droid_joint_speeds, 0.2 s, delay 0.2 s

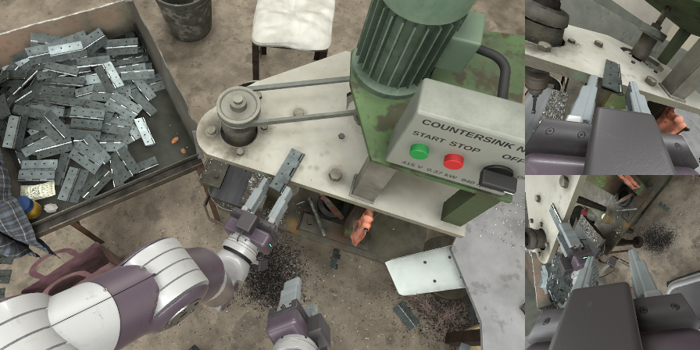R joints -22 18 50 109 0 -40 51, 439 -35 966, 63 26 -73, -29 -80 -53, 46. L joints -16 71 45 61 21 -87 14, 599 119 903, 100 9 0, 8 -96 26, 42. Torso joints 799. Camera 334 -25 1665, 33 22 -92, 56 -83 0

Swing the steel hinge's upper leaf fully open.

[0.00, 0.00, 0.00, 0.00, 0.00, 0.00, 0.00, 0.51, 0.00, 0.00, 0.00, 0.00, 0.00, 0.00, 0.00, 0.55, 0.000]
